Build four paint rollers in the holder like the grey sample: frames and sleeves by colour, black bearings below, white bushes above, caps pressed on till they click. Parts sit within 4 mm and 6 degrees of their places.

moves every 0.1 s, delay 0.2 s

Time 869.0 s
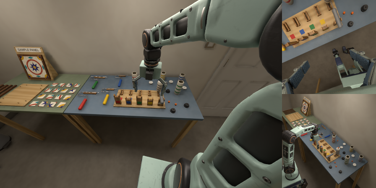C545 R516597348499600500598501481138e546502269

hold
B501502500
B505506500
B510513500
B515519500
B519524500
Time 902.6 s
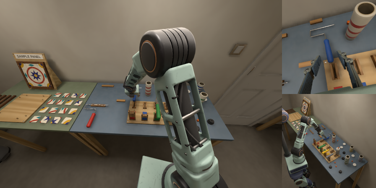C545 R489646389500587549600500500062e519521302

R500502500500500501494
R500508500
R500515500500500500488
R500521500
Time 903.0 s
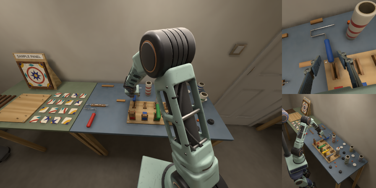C545 R489647390499587549600501500062e519521303

R499522499500500500497
R499520499
R500515500
R500508500
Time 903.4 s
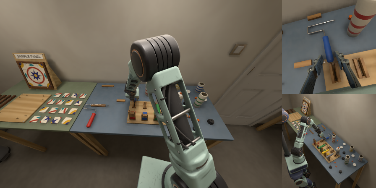C545 R488656389499587549600501500047e513526305

R500502500
hold
R501500500500500500493
R500500500
hold
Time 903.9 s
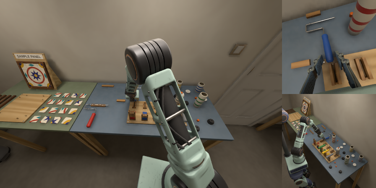C545 R488659389499587549600501500047e509528305

hold
R500500500500500500476
hold
hold
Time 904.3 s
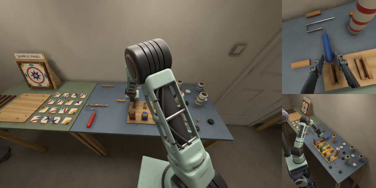C545 R488659389499587549600501500040e509528305

hold
hold
hold
hold
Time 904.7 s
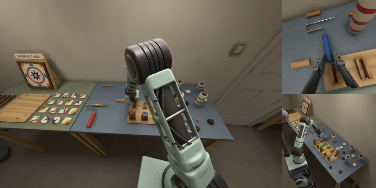C545 R488659389499587549600501500027e509528305

hold
R501487499500500499500
R501473498500500498500
R501462494500500496500
R503457491500500492500
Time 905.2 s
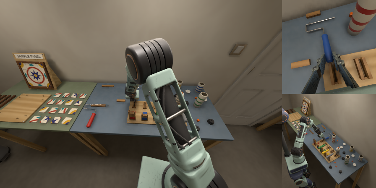C545 R489657389500587549600500500027e511527304

R505460486500500488500
R506464482500499485500
R506471479500499483500e497490482
R507477478501500482500
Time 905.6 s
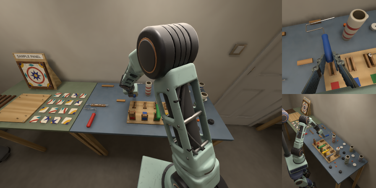C545 R490640385509587549599489500027e518518297

R508482477501500480500
R508486477500499480500
R507490477500499480500
R507492477501500481500
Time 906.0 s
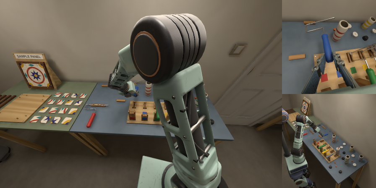C545 R493629376531581550593464501027e515515290

R507494476501500481500
R508495476500499480500
R508497477500499480500
R507498477500500481500
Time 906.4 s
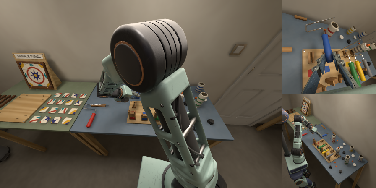C545 R497626365552568551579438502027e508517287

R507499476500500481500
R507499476500500481500
R507500477501499481500
R507501478501499481500
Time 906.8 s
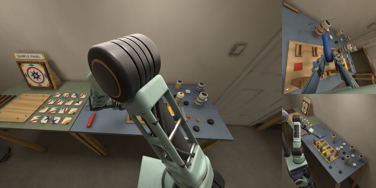C545 R500625355569550552557418502027e498522286

R507503477500500481500
R507505476500500481500
R507508476500500481500
R507512477500500481500
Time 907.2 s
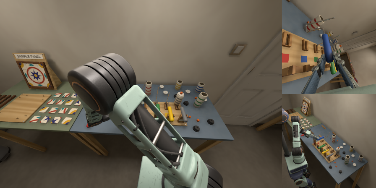C545 R504625345580528553532405502027e488530285

R506517481500500484500
R505522483500500487500
R503521490500500492500
R501517496
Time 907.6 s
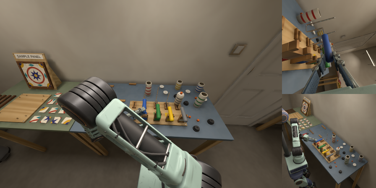C545 R507630335584505554505400502027e476544285

R501509499500500500500
hold
hold
hold
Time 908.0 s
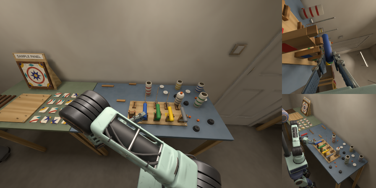C545 R508637332584498554497400502027e470553285

R500506500501500499500
R500513500501499499500
R500515500
R500514500
